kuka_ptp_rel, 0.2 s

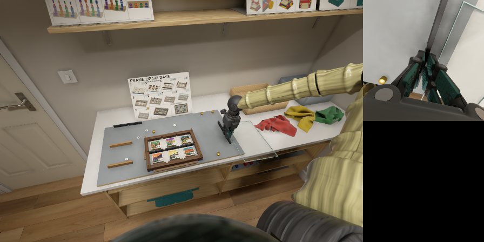R joints 130 68 15 108 94 51 40, 599 -549 920, 1 0 -100, -18 -98 0, 7. Torso joints 799. Base. Head -24 44. Camera 125 -36 1651, 66 -29 -70, -41 -91 0

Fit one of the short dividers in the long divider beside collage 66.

PTP_REL {A1 2.75, A2 -1.28, A3 0.47, A4 3.03, A5 0.54, A6 2.17, A7 3.14}
GRIP(0.0)
